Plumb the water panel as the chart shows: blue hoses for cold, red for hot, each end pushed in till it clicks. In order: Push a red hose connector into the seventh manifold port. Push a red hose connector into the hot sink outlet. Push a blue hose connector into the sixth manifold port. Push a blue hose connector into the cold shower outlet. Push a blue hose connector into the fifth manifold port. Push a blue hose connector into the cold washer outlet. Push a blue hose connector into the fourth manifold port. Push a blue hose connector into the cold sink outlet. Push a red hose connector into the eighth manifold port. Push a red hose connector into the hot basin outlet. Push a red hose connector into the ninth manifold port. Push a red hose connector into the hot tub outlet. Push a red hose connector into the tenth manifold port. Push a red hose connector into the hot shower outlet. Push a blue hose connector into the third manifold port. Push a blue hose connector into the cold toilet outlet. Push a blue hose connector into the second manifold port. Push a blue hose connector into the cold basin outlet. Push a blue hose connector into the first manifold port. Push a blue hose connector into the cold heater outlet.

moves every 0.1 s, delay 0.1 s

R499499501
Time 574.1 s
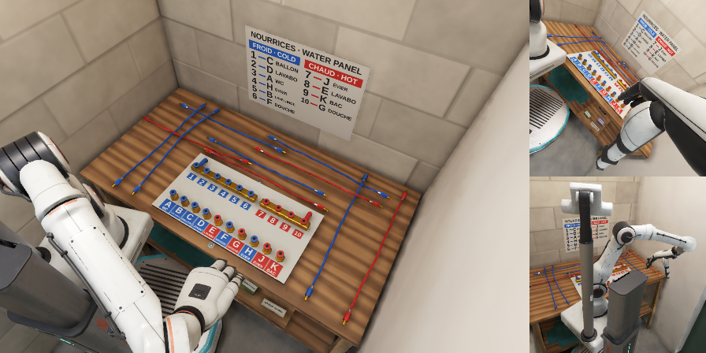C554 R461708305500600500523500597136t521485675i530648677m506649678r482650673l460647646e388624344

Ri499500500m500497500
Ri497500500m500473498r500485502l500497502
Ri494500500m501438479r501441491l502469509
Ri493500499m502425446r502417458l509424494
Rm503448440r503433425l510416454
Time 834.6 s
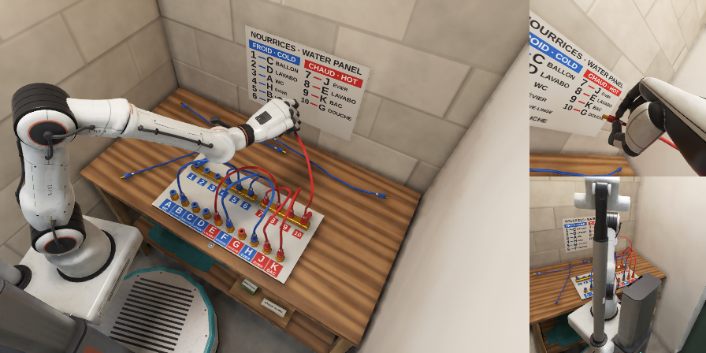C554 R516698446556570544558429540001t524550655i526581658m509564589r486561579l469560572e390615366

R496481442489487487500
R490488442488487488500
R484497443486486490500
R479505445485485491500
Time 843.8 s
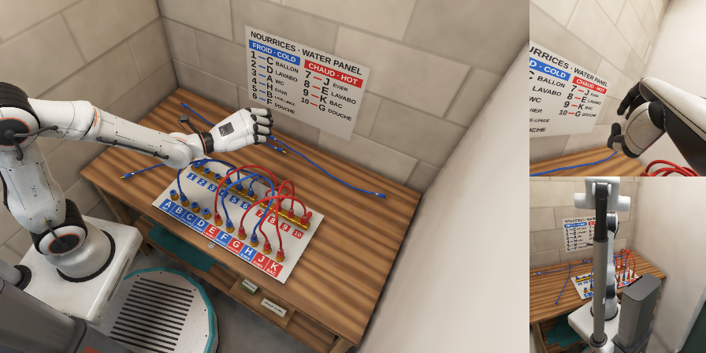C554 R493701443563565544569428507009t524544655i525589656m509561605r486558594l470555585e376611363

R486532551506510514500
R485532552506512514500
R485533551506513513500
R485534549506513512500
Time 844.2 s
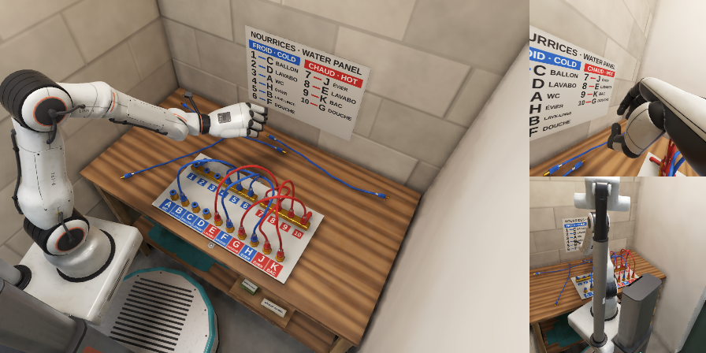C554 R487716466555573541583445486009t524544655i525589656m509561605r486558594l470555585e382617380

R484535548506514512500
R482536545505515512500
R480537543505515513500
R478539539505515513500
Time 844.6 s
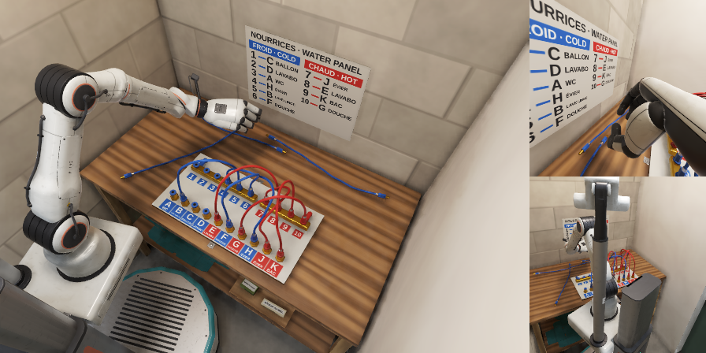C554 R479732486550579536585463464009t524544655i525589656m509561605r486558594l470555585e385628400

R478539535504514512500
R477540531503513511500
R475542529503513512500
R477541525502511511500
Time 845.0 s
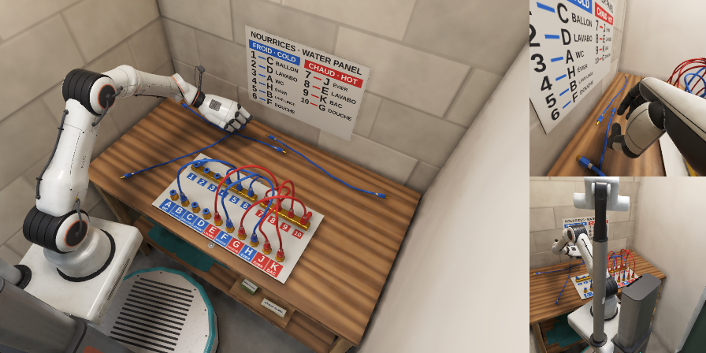C554 R469750503542585530580481443009t524544655i525589656m509561605r486558594l470555585e385645418

R480539522502509510500
R488531516501506507500
R494524512501504505500
R499514507
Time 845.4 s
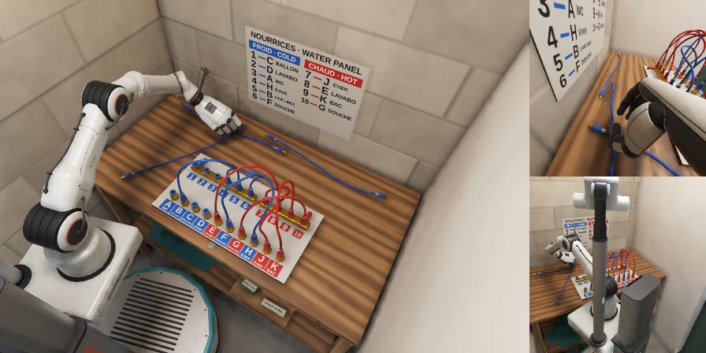C554 R460767512535590526572492431009t524544655i525589656m509561605r486558594l470555585e385662429

R502507504500500502500
hold
R502500500
R501499499
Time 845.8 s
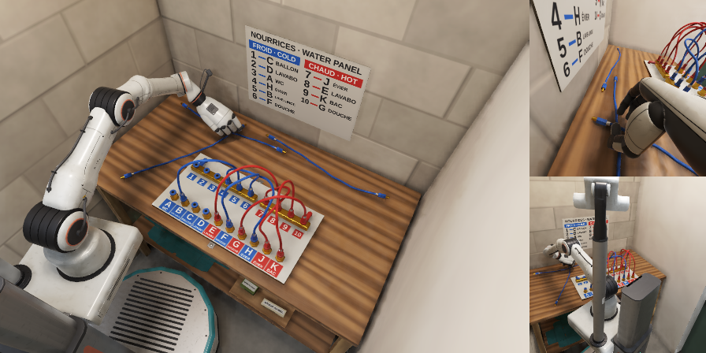C554 R459772515532591525571495429009t524544655i525589656m509561605r486558594l470555585e386668431

hold
hold
hold
R500499498
hold
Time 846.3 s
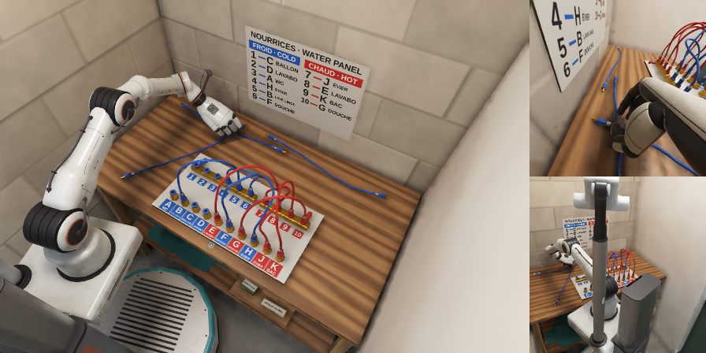C554 R460772515532591525571495430009t524544655i525589656m509561605r486558594l470555585e386668431

hold
hold
R502501501
R504504503501500499500
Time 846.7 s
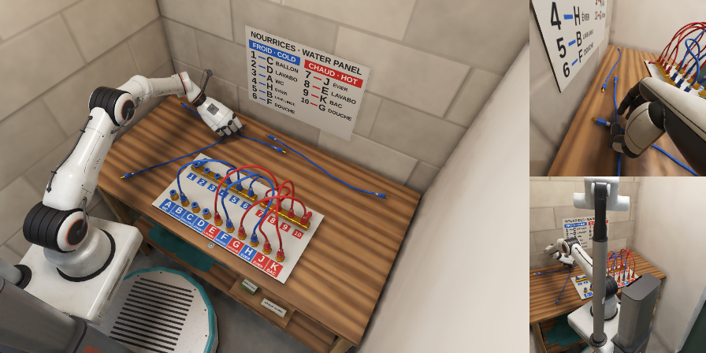C554 R460772515532591526571495430009t524544655i525589656m509561605r486558594l470555585e386668431

R507508506
R509510508
R509512507
R507511506501499499500
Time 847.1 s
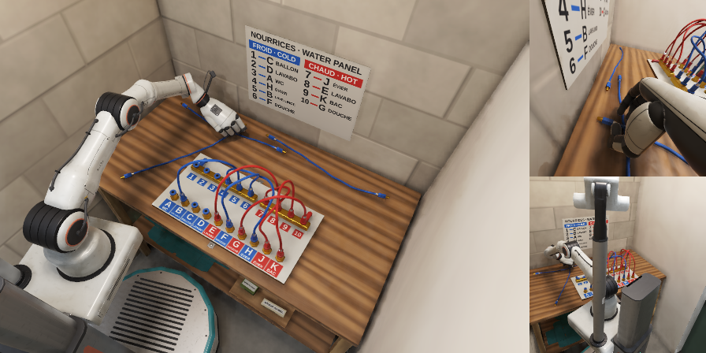C554 R463776518532591526571495430009t524544655i525589656m509561605r486558594l470555585e387674433

R504508504
R502504501
R501501500
hold
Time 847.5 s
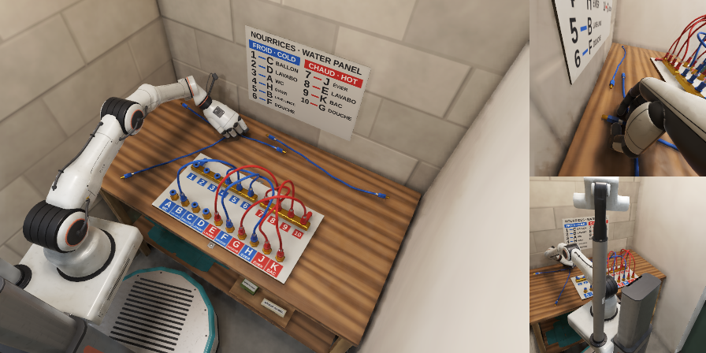C554 R465779520533591527571495430009t524544655i525589656m509561605r486558594l470555585e388680434

R500499499
hold
Rt500503500i500498500
R500499500500500501500t500505500i500495500
hold
R500500500t500503500i500495500
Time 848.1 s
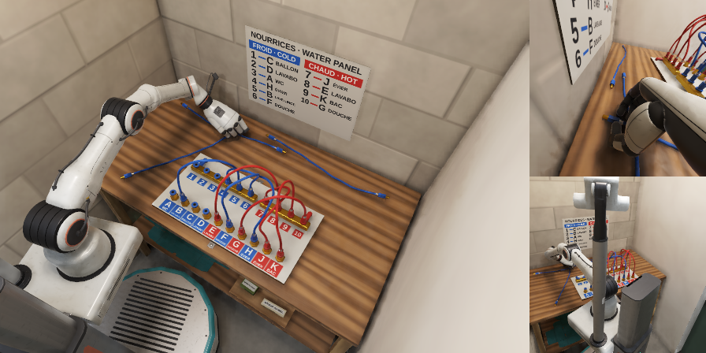C554 R465779520532591527571495430004t524548655i525586657m509561605r486558594l470555585e388680434

Rt500503500i500495500
Ri500495500
Rt501503500i501495500
Rt501507496i501492495m500500499r500500498l500500498
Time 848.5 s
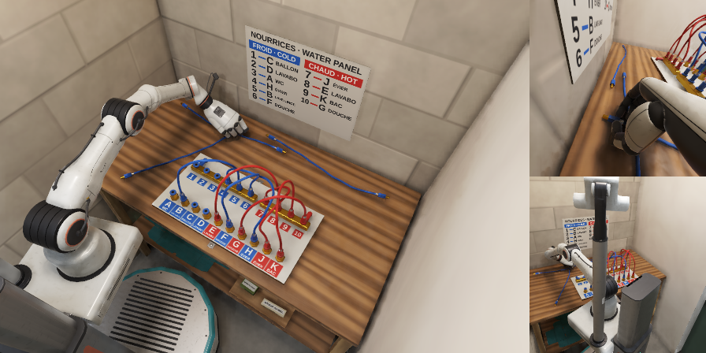C554 R465780520532591527571495430000t524550655i525582658m509561605r486558594l470555585e389681434

Rt502515491i503485490m500500496r500500496l500500496
Rt504523486i505478485m500500495r500500496l501501496
Ri505479487m500500495r500500496l501501496
R500498499t504525487i505478487m500500495r500500496l501501496
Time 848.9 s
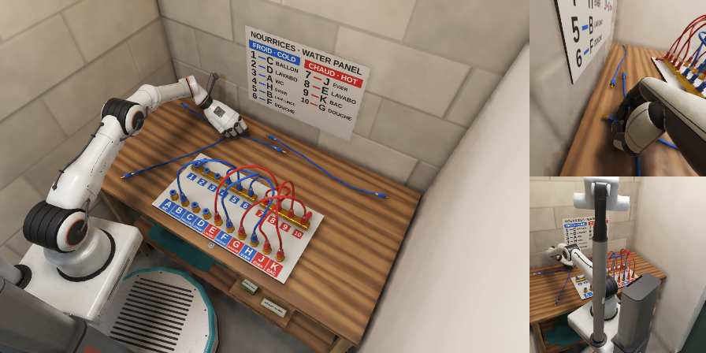C554 R465780520532591527571495430000t524550655i526581657m509562600r486557590l470556581e388681434

R500495499m500500496r500500496
R499492498499500500500m500500496r500501496l500501497
R497487497496498499500i505477486m500500496r500501496l500501497
R494482495493495498500t504524486m500500496r499501496l500501497
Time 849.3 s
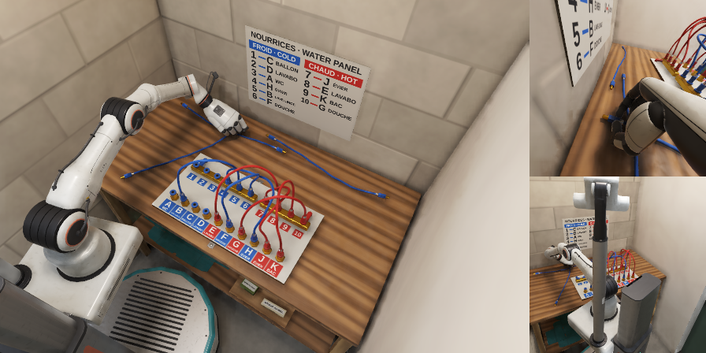C554 R465778520532591525572494431000t524550656i526581657m509562595r486558585l470557576e388680434

R489477490488491497500m500501496r499501496l500501497
R485475484482487497500
R483473478476484497500m500502498r500502498l500501499
R483472470472482497500
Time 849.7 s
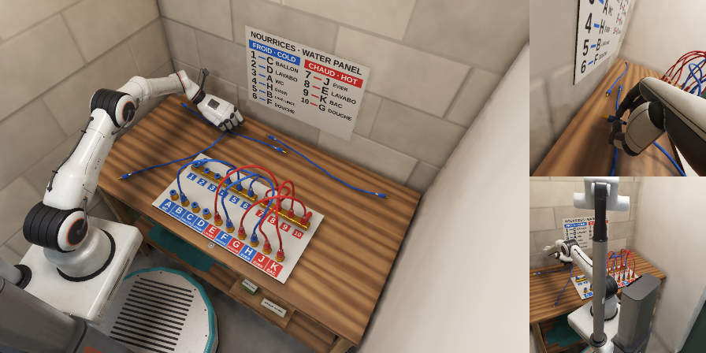C554 R460768514534594511581477447000t524550656i526581657m509563590r486559580l469559573e385671432

R485473462470483498500
R486474457469484500500
R487477452467486503500
R488482450467488505500
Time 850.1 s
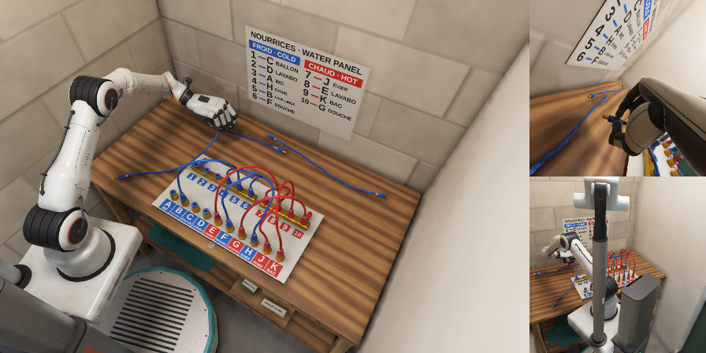C554 R454756495537590478590459485001t524550656i526581657m509564589r486560580l469559572e380655427

R487488449466489507500
R486492449466489509500
R486495450467490509500
R487497449467491509500
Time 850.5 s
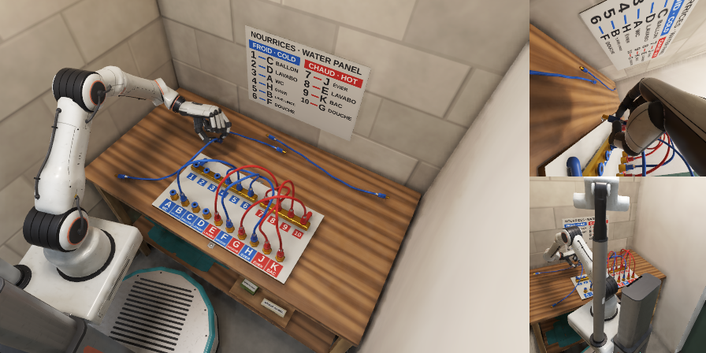C554 R448751471537574443593470521001t524550656i526581657m509564589r486560580l469559572e377644420

R492500452471493509500
R498502455476495509500
R504503464483497507500
R506505473489499504500
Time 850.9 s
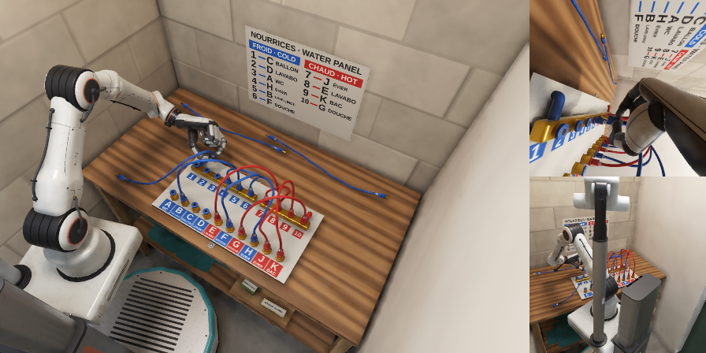C554 R446749450537551423592493540001t524550656i526581657m509564589r486560580l469559572e376639416

R505506484495500502500
R503505492
R501503496
hold
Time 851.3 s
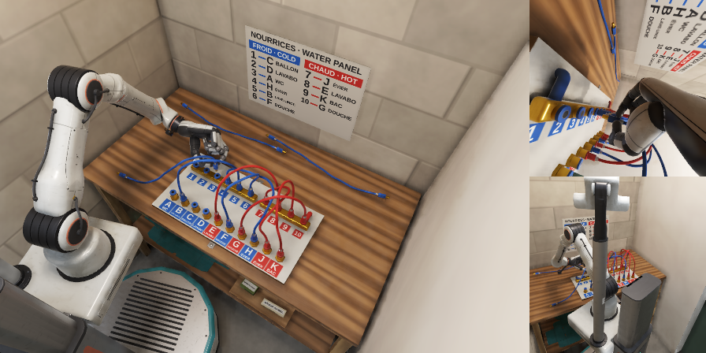C554 R448752444536547419591499540001t524550656i526581657m509564589r486560580l469559572e378639415

hold
hold
hold
hold
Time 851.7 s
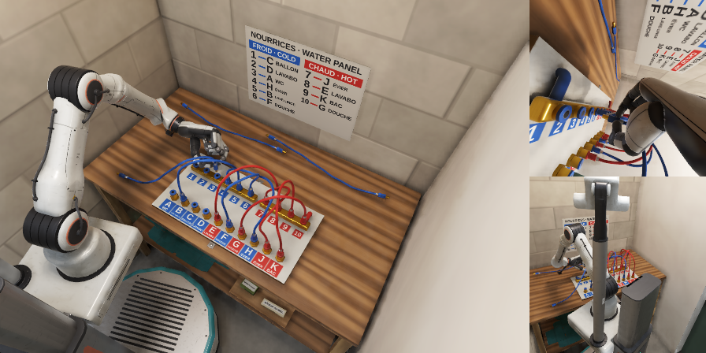C554 R448752444536547419591498540001t524550656i526581657m509564589r486560580l469559572e378639415

R499503500499500500500
R499507501499500499500
R499512501498500498500
R499514500498500498500
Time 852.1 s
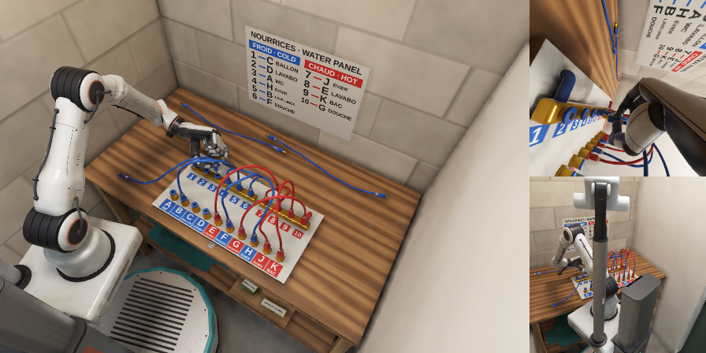C554 R448754444537545419592498540001t524550656i526581657m509564589r486560580l469559572e379641417

R499513500
R500510499
R500507499
R500504499
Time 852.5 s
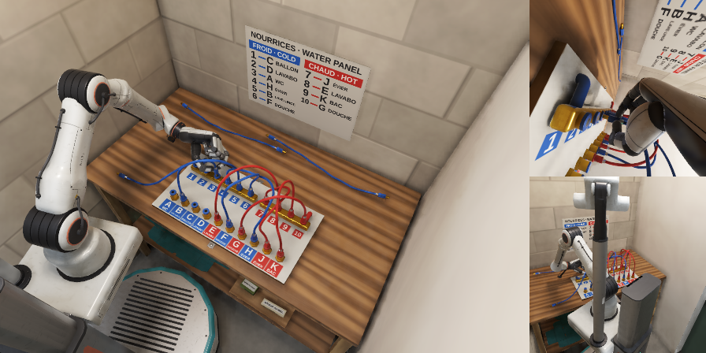C554 R448760444537543418592498540001t524550656i526581657m509564589r486560580l469559572e379646421

hold
hold
hold
R500503498501500499500
R499507498501500497500
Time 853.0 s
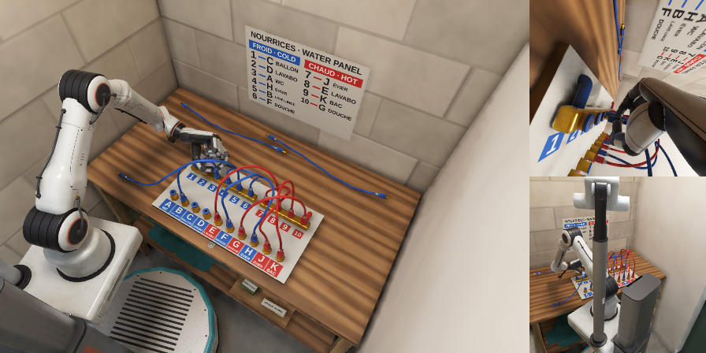C554 R448760445538543418591497540001t524550655i526581657m509564589r486560580l469559572e379646421

R499509498502500494500
R499510498503500492500
R499512498503500493500
R500514498502500496500
